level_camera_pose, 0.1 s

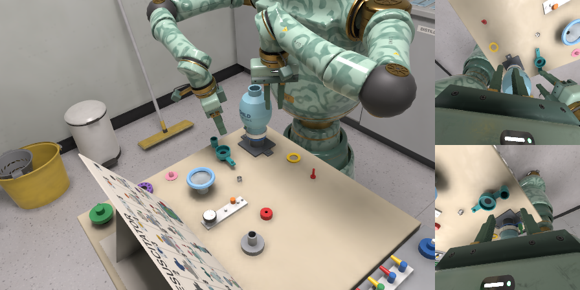R -51 619 853, 23 97 4, -19 0 98, 54. L 96 514 779, 0 100 1, -100 0 5, 20. Base. Camera 712, -6 63 77, 100 10 0
R487655463523597504481500598054 L524628445500600501400500505020 B500500500

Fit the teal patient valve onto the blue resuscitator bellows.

R488658453506600502457501590054 L531638433500600501411499545020
